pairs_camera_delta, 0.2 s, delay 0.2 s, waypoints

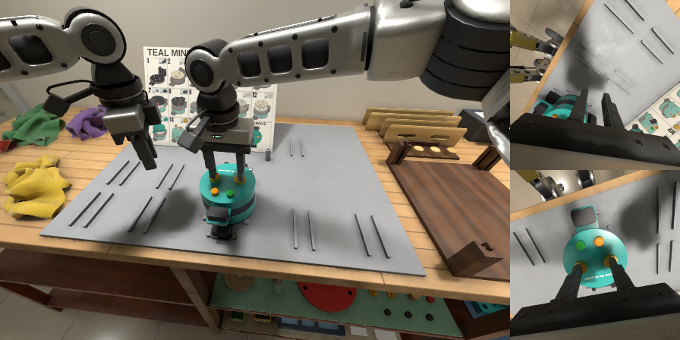R -60 7 428, 0 74 67, -99 -10 11, 50. L -213 -24 409, 0 74 67, -32 -64 70, 26. Base. Head 1 42. Camera 407, 0 -74 -67

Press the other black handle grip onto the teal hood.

R: position x=+1 y=-1 z=-1 rotation rx=-0.3 ry=+0.1 rz=-0.1 grip=+1 | L: position x=+0 y=+0 z=+1 rotation rx=+0.0 ry=+0.2 rz=-0.2 | base forward=+0 left=+0 turn_left=+0.0
